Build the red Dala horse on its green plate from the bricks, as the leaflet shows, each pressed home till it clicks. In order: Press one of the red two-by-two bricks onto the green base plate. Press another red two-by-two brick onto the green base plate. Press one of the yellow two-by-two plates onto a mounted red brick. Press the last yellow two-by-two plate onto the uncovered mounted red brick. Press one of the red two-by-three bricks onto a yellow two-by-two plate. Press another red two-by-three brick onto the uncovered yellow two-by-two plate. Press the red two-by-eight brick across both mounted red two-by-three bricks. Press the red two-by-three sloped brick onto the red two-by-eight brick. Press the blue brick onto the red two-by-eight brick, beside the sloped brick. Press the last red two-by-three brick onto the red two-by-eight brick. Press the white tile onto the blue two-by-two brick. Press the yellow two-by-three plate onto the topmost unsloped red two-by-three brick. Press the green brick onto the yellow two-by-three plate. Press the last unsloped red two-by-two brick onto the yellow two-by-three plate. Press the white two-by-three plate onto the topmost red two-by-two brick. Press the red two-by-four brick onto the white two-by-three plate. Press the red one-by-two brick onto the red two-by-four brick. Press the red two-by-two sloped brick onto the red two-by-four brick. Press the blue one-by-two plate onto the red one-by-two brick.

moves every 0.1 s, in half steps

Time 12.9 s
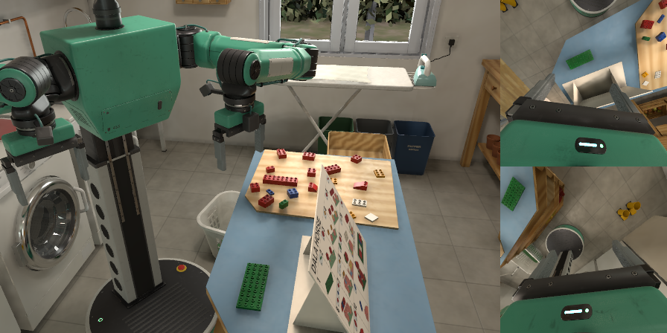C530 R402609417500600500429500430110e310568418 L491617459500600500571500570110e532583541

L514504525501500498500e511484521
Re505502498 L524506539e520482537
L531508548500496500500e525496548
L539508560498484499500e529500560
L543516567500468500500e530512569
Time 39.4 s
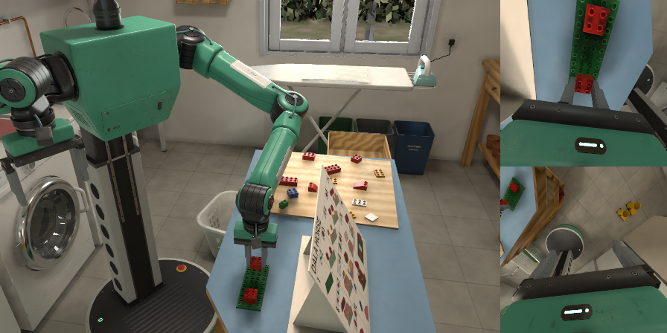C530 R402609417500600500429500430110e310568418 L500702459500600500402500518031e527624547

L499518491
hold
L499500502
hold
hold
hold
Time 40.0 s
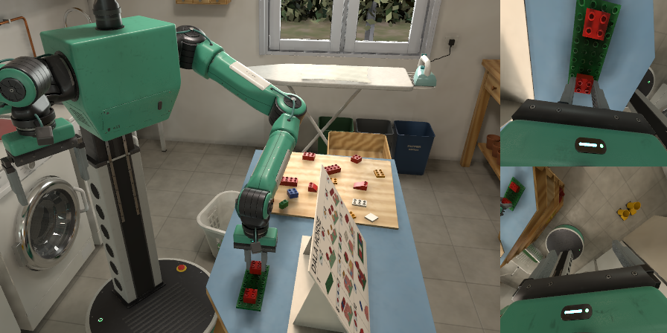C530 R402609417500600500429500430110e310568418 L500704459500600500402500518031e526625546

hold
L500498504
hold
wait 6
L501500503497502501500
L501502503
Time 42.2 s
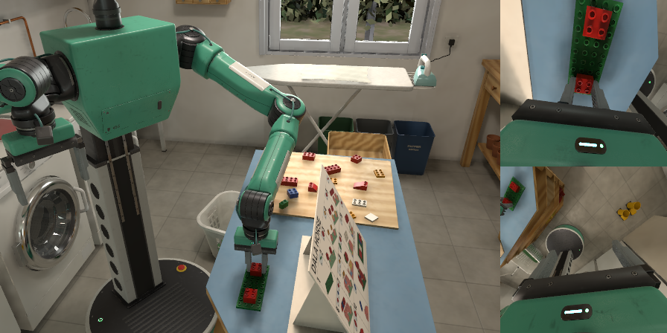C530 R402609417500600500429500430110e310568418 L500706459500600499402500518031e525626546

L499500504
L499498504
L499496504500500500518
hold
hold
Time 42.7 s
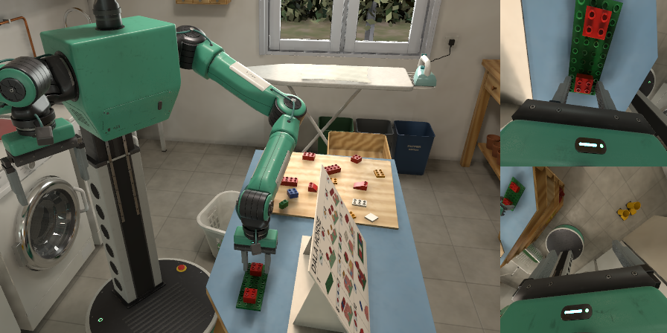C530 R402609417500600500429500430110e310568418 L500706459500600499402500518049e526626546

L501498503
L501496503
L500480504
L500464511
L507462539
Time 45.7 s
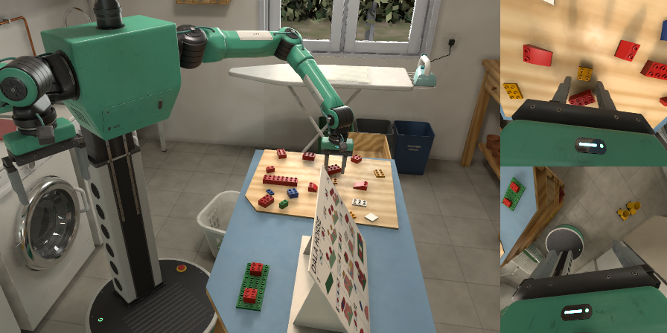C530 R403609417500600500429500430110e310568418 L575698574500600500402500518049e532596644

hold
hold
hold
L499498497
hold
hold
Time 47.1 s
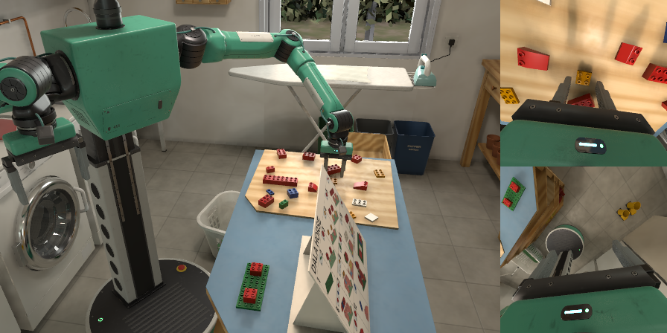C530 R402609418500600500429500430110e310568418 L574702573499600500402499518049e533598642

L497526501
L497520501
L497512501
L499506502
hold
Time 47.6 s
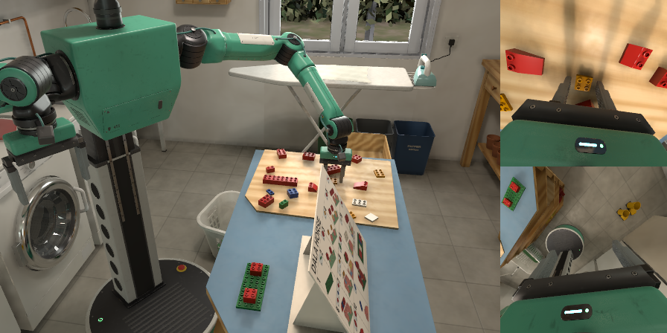C530 R402609418500600500429500430110e310568418 L574707574499600500402499518049e533600640

hold
L497498501500500500460
L497498501500500500460
L497498501500500500464
hold
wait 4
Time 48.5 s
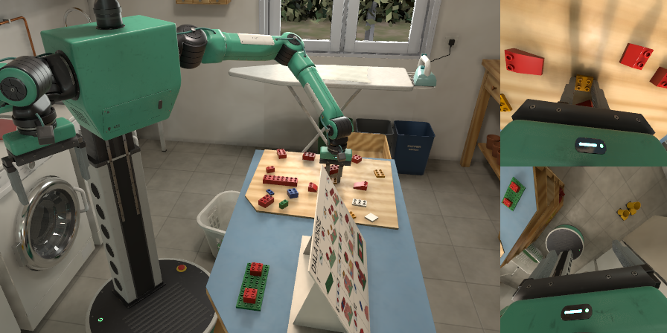C530 R402609418500600500429500430110e310568418 L574707574499600500402499518031e533600640

L498478499
L496458499
L481440488
L459436472
L431450450
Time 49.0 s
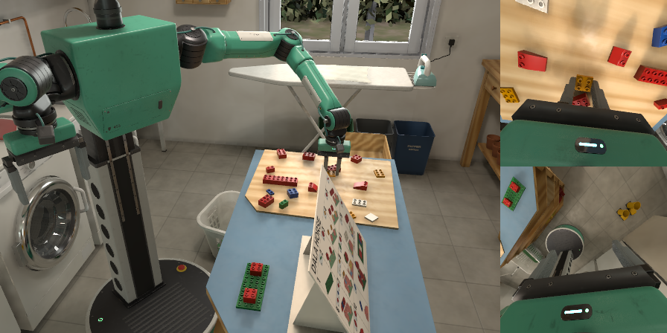C530 R402609418500600500429500430110e310568418 L570696571499600500402499518031e532597644

L406472431500500500500
L393488421e518506468
L391496420500500500500e522512459
L393496421
L393496421
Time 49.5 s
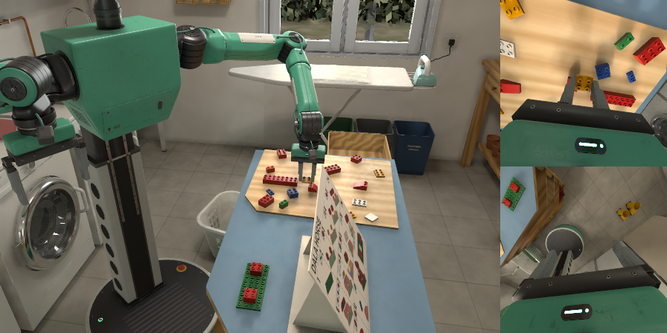C530 R402609417500600500429500430110e310568418 L546693553500600500402500518031e536599636

L396496418498500499500
L400498413
L412498405e524536396
L427498393e522534380
L444498383e514534371
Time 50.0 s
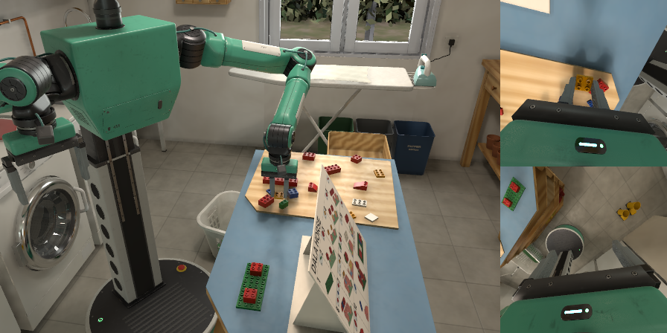C530 R402609417500600500429500430110e310568418 L518692525500600500402500518031e542609611

L457498377
L464496373
L469496373
L469498373
L469498373
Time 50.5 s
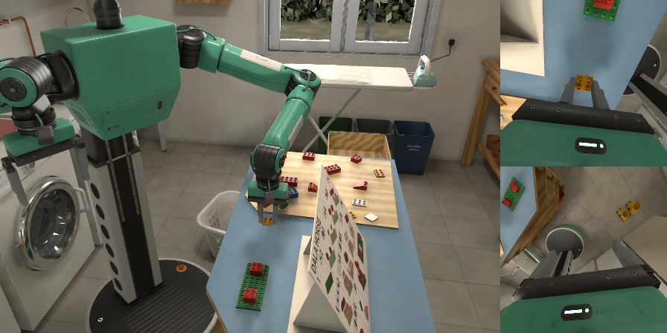C530 R402609417500600500429500430110e310568418 L508692491500600500402500518031e540617576

L468496375
L471496374
L471500374
L471504374
L474512381
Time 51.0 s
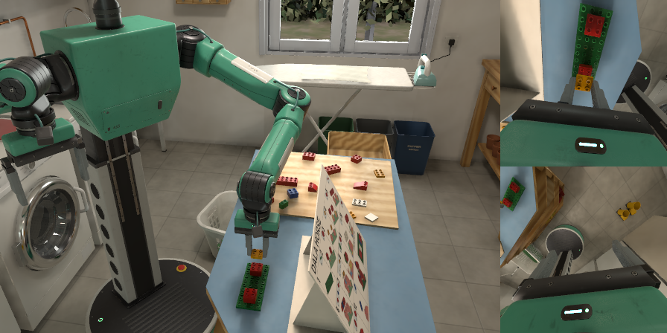C530 R402609417500600500429500430110e310568418 L500692456499600501402499518031e527619544

L478520393
L484528417
L491532443
L498528471
L502518490
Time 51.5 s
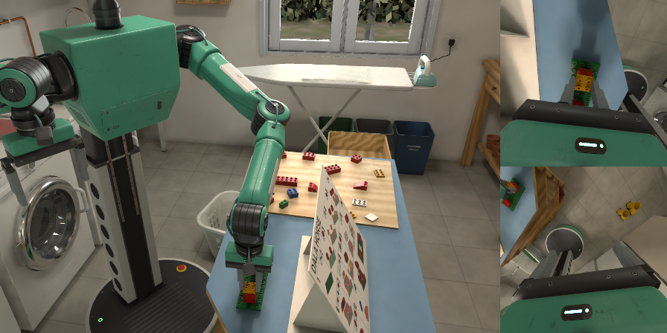C530 R402609417500600500429500430110e310568418 L495699435500600500402500518031e511622526

L502508501
hold
L501498503
hold
hold
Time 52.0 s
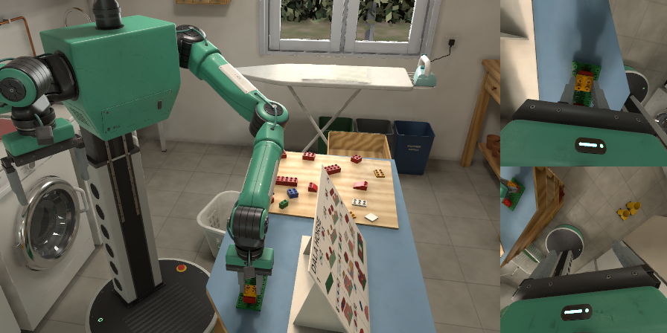C530 R402609417500600500429500430110e310568418 L496701435500600500402500518031e510623525

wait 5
L500498506
hold
hold
hold
hold
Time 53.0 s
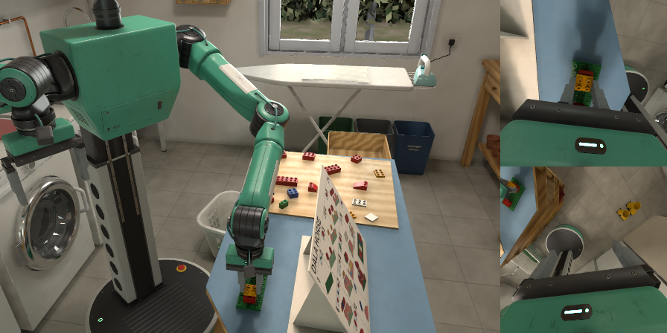C530 R402609417500600500429500430110e310568418 L496701435500600500402500518031e511623526

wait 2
L499500504
L497500503
L497500503
L499502504
hold
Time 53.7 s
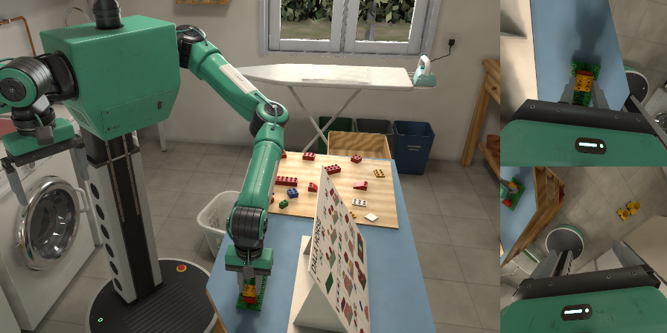C530 R402609417500600500429500430110e310568418 L495701436500600500402500518031e510623526

L499504502
L499506502
L499510504
L500514504
L500518504
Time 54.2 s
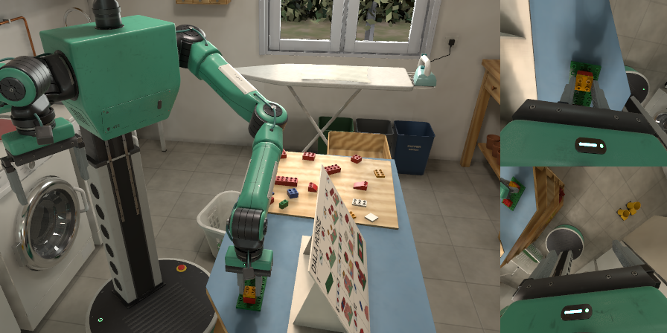C530 R402609417500600500429500430110e310568418 L495702435500600499402500519031e510624525

hold
hold
L500506504
L500502504
L500500504
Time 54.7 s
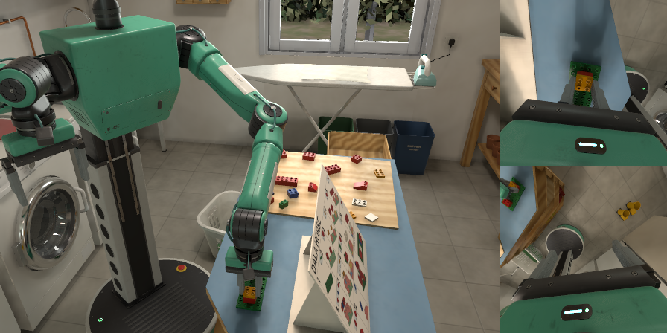C530 R402609417500600500429500430110e310568418 L495703435500600500402500519031e510624525

L500498504501500498518
hold
hold
hold
L499494504
L501482509
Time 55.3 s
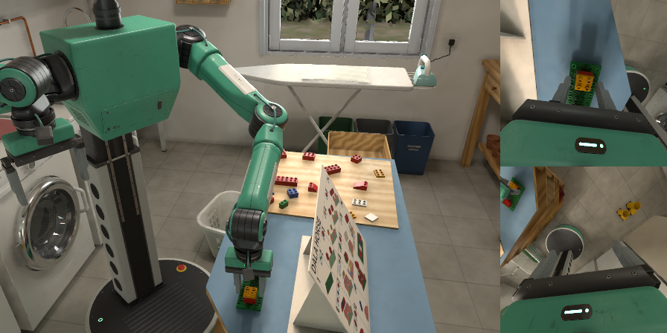C530 R402609417500600500429500430110e310568418 L495702436501600500402501519049e510623525

L503468520
L511470551
L516480583498496499500
L522490613499490502500
L524494629499486502500
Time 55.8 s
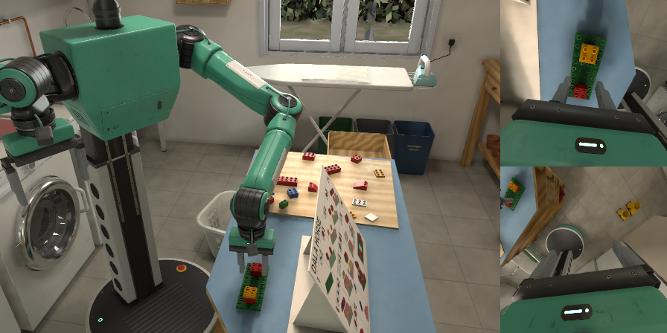C530 R402609417500600500429500430110e310568418 L498697448501600499401501517049e524621540

L526498636502480501500
L526498636502476501500
L526498634502474501500
L531496633502474501500e540488620
L533496634502474501500e533482622
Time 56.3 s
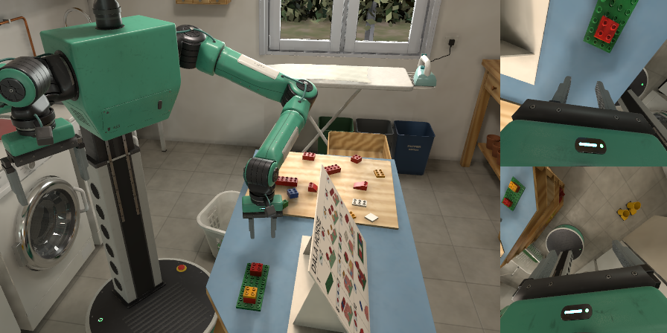C530 R402609417500600500429500430110e310568418 L506696486501600499400501494049e538620572

L533494634502474501500
L533494632502476501500
L537494629502480501500
L553494620500486500500
L572494604500490500500
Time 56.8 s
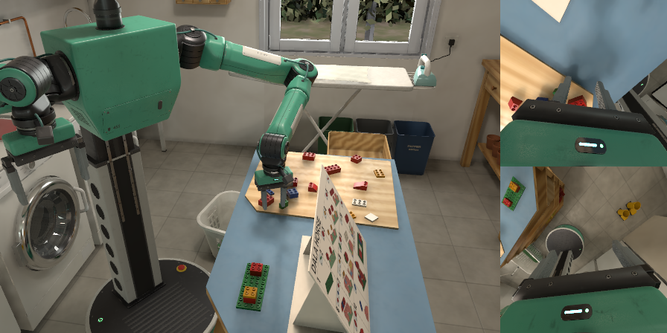C530 R402609417500600500429500430110e310568418 L517695520501600499403501475049e541614607

L598494565
L620494522e502472524
L630494489502500501500e509478488
L629494476
L626494471
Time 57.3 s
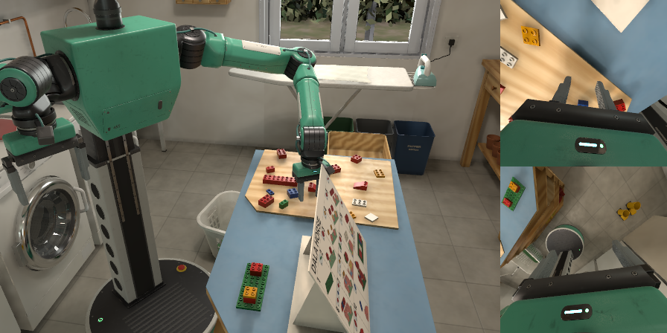C530 R402609417500600500429500430110e310568418 L548693526500600500404500473049e542607614

L624494472
L605502477
L582512482
L549520489
L524522494
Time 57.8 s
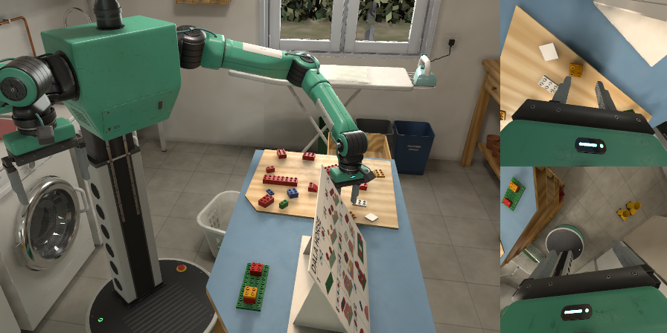C530 R402609417500600500429500430110e310568418 L574695520500600500404500473049e543610603

L507514498
hold
L497500503500500500500
hold
hold
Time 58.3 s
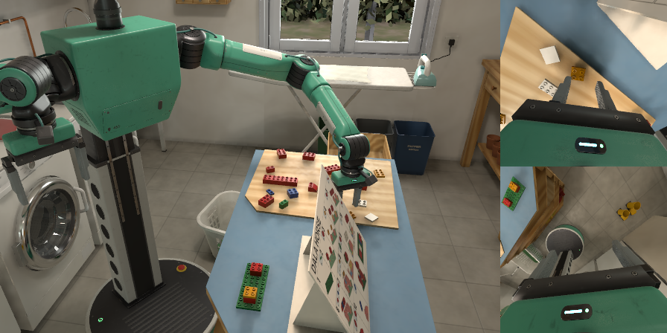C530 R402609417500600500429500430110e310568418 L575698519500600500404500473049e543611602

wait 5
L500498500
hold
hold
L497498501
hold
L499498502
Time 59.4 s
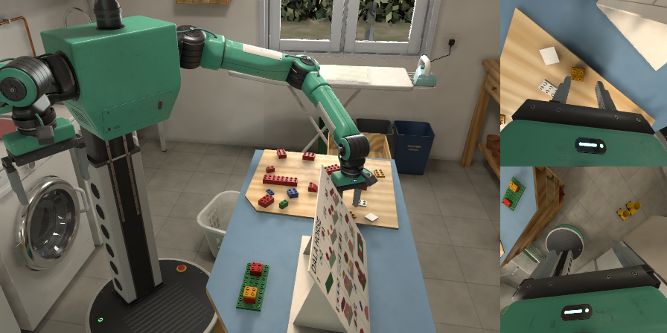C530 R402609417500600500429500430110e310568418 L574698519500600500404500473049e543611602

L507502505
L512506507
L514512508
L511516504
L506522502
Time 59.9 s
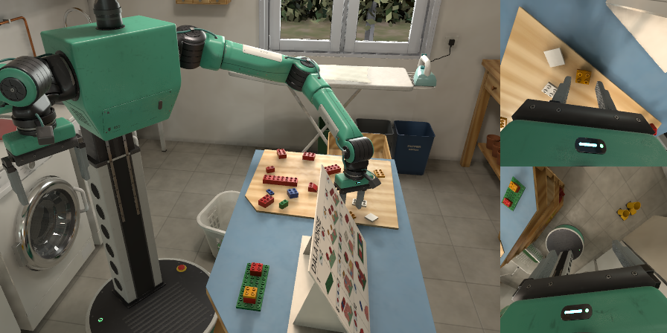C530 R402609417500600500429500430110e310568418 L578701520500600500404500473049e543612601

L499524502
L499524502
L499522502
L499514502
L499506502
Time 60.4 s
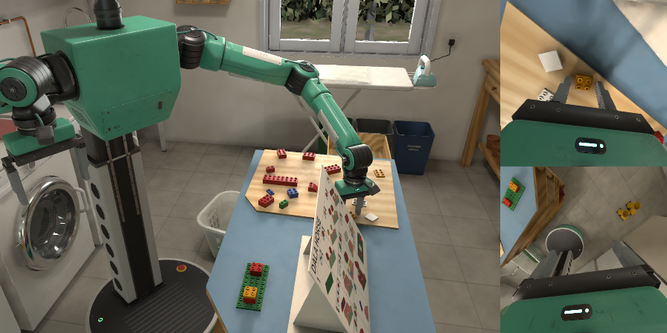C530 R402609417500600500429500430110e310568418 L578707520500600500404500473049e542615599

L497502501
L497500501
hold
L500498500500500500460
L499498502500500500460
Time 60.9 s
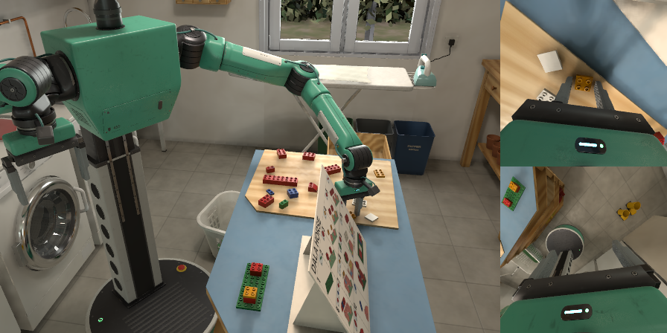C530 R402609417500600500429500430110e310568418 L578707520500600500404500473033e542615599

L499498502500500500460
L499498502500500500490
L497498501498500499490
L497498501498498499490
hold
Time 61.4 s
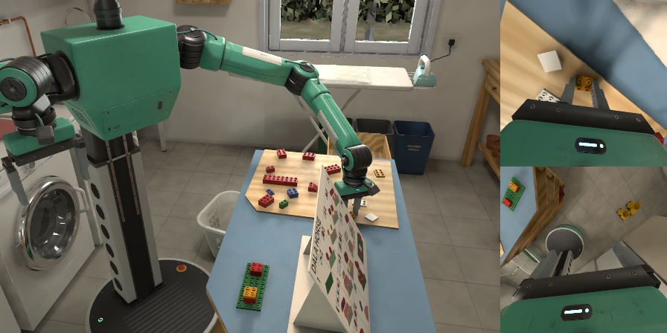C530 R402609417500600500429500430110e310568418 L578707520500600500404500472031e542615599

hold
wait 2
L499478502
L495458502
L481442506
L455438511
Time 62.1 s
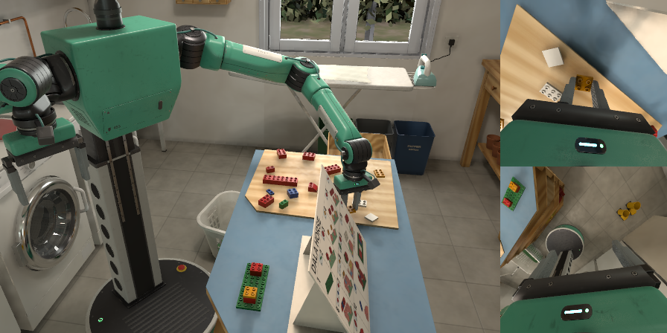C530 R402609417500600500429500430110e310568418 L576700521501600500404500472031e543612602

L421450517
L391470523
L375488526e496486539
L372496527
L373498525
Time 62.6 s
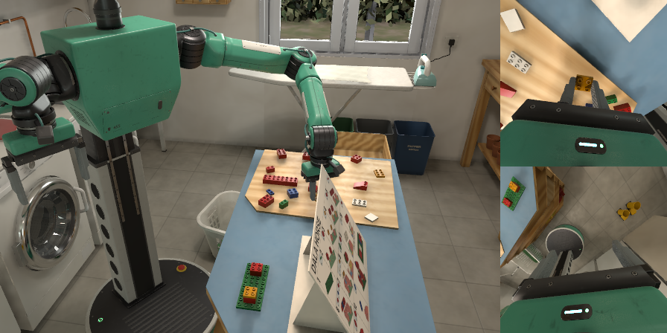C530 R402609418500600500429500430110e310568418 L549692526501600499404501472031e542607615

L372500527
L373498525499504502500
L374498523499506502500
L374498510501510503500
L381498487502516501500
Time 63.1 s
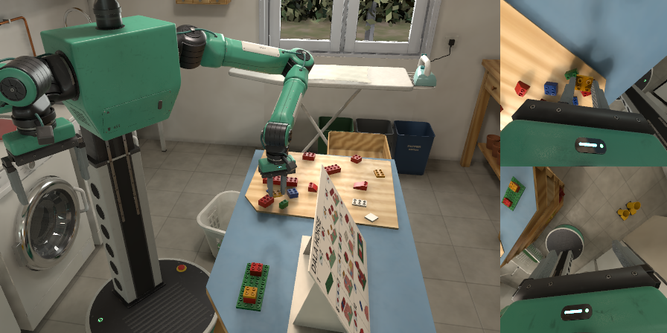C530 R402609418500600500429500430110e310568418 L515692532500600500403500476031e540610617

L412498443500520500500e510528412
L449498404500522500500
L479498381500524500500
L496496375499526502500
L504496375499526502500
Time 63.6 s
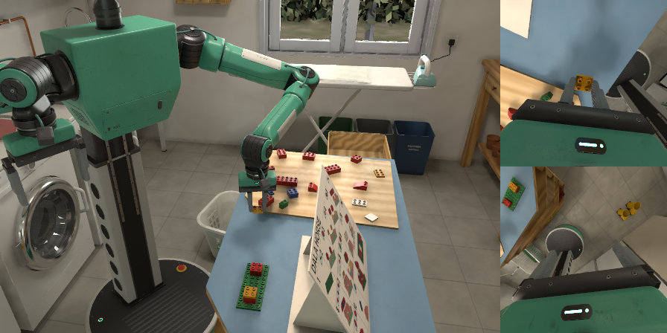C530 R402609417500600500429500430110e310568418 L502692510500600500400500495031e541617589

L504496375498524499500
L502500375498522499500
L500504376498520499500
L495512383498514499500
L491520394498510499500
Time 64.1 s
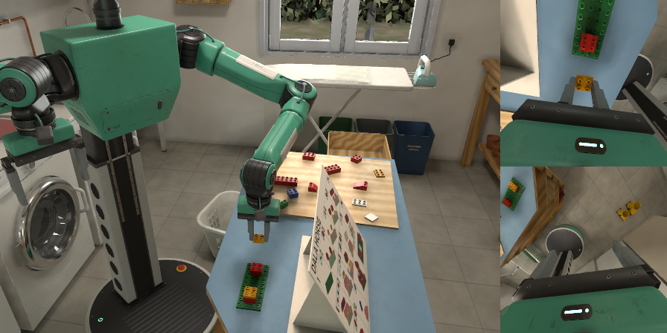C530 R402609417500600500429500430110e310568418 L502693473499600501401499517031e534619558

L490528419
L490532447
L495526473
L499518491
L502508501
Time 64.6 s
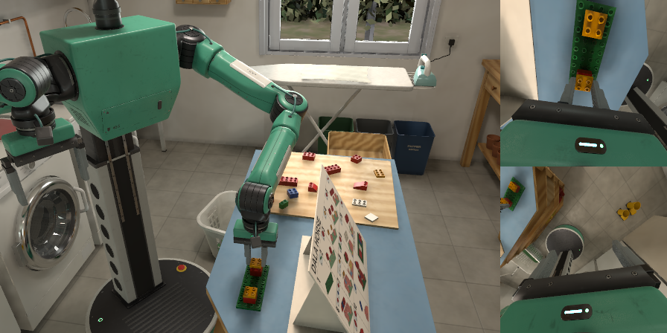C530 R402609417500600500429500430110e310568418 L500700459500600500402500519031e527623546

hold
hold
L499498502
hold
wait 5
L500498504
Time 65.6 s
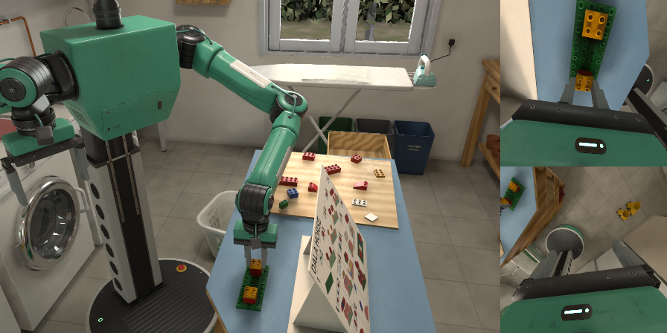C530 R402609417500600500429500430110e310568418 L500701459500600500402500519031e526623546

hold
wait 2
L501500503
L502504505
L500504504
L501502503
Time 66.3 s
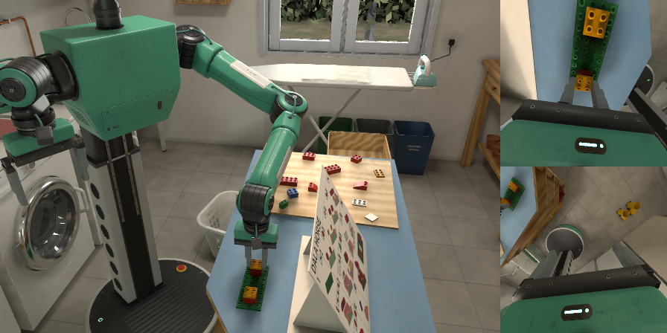C530 R402609417500600500429500430110e310568418 L500701459500600500402500519031e526624546

L499502502
L499504502
L499506504
L499512504
L499518504
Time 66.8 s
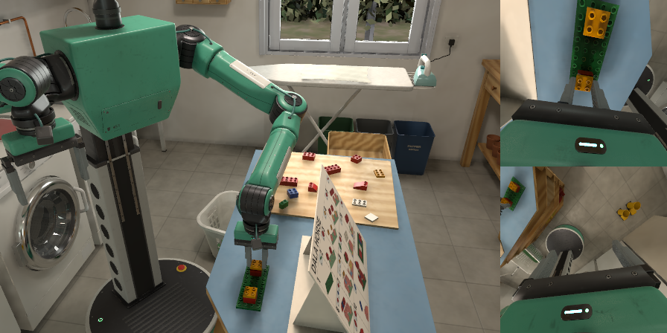C530 R402609417500600500429500430110e310568418 L500702459500600500402500519031e526624546

L499522504
hold
hold
hold
hold
